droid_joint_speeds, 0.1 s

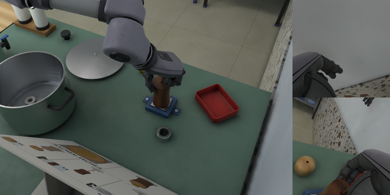R joints -12 18 91 45 -51 -48, 371 -319 98, 0 0 -100, 81 59 0, 44, tips 15 14 124, 23 74 125, 5 73 125, -11 40 66, -27 37 59. L joints 35 -17 46 157 46 -164, 637 -18 204, 0 0 -100, -100 0 0, 96, tips 15 12 123, 26 -105 124, 5 -106 125, -16 -106 122, -40 -102 103. Torso joints 693. Base. Camera 411 -810 644, -11 62 -78, 99 15 -2

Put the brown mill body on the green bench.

[0.00, 0.00, 0.01, -0.01, -0.01, 0.01, 0.71, 0.001, 0.025, -0.006, -0.005, -0.017, -0.002, 0.000, -0.011, -0.003, 0.000, 0.000, 0.000, 0.000, 0.000, 0.000, 0.00, 0.00, 0.00, 0.00, 0.00, 0.00, 0.00, 0.000, 0.000, 0.000, 0.000, 0.000, 0.000, 0.000, 0.000, 0.000, 0.000, 0.000, 0.000, 0.000, 0.000, 0.000, 0.000, 0.000, 0.000, 0.00]
